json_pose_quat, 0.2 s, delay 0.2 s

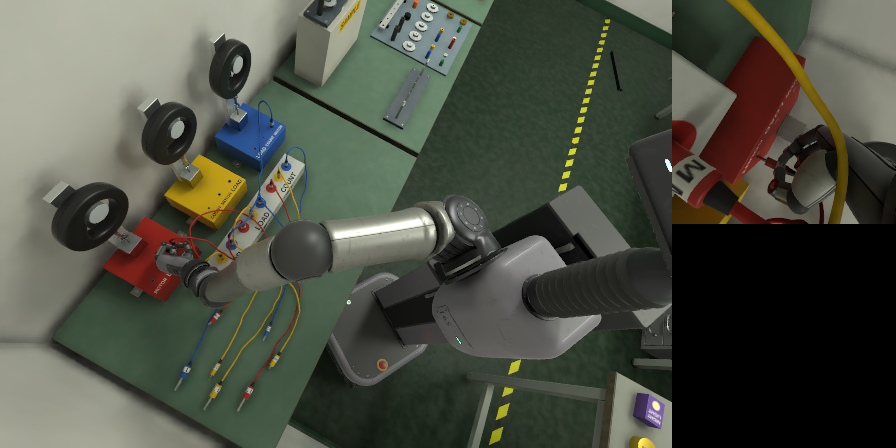R 538 -458 98, -24 -86 -46, 96 -28 1, 0, tips 13 29 90, 15 46 93, 6 38 53, -9 36 46. Base. Camera 428 -128 891, -31 -24 -92, -86 48 17
{"arm": {"position": [0.538, -0.458, 0.098], "rotation": [0.317, 0.683, 0.511, -0.414], "gripper": 0.000, "thumb": [0.013, 0.029, 0.090], "index": [0.015, 0.046, 0.093], "middle": [0.006, 0.038, 0.053], "ring": [-0.009, 0.036, 0.046]}, "base": [0.000, 0.000, 0.000]}

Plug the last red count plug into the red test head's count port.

{"arm": {"position": [0.537, -0.457, 0.093], "rotation": [0.316, 0.683, 0.512, -0.414], "thumb": [0.017, 0.047, 0.080], "index": [0.020, 0.029, 0.080]}}
